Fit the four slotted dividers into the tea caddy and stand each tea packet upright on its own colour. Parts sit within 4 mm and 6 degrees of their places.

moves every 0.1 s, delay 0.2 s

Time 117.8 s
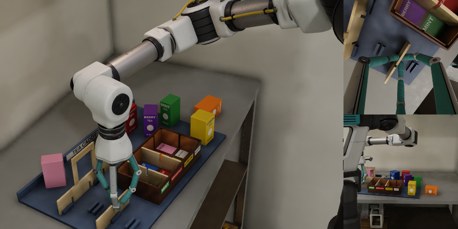C534 R467707467500600500586500449008t500489700i509506700m492505700e520621537

Rt500503499i498498499m502498499
Rt500511496i491494495m511493495
Rt500518493i483489491m519488491
R501497499t500522491i477485488m523485488
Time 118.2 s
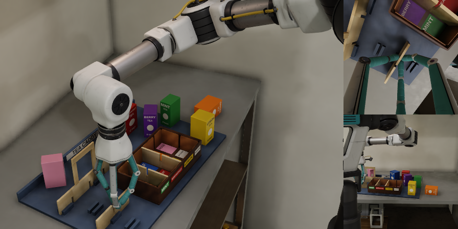C534 R466707467500600500586500449004t500490700i505505700m493505700e520621537

R501489499
R501478500
R503461503500497500500m523485488
R507449510500492500500
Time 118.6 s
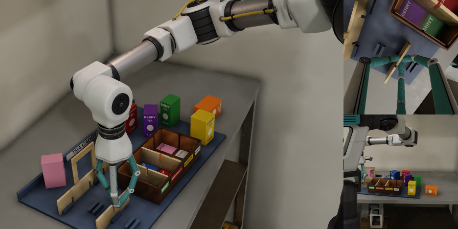C534 R466704467500600500586500449000t500492699i503504699m496504699e520620538

R515447525500480500500
R522455540500468500500
R529472554500457499500
R533486561500451499500
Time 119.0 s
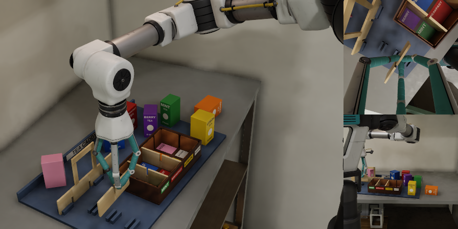C534 R469690473500600500592500462000t500492699i504504699m496504699e524612546

R535497564500449499500
R535500565500448500500
R535501565500447500500
R535501564500447500500
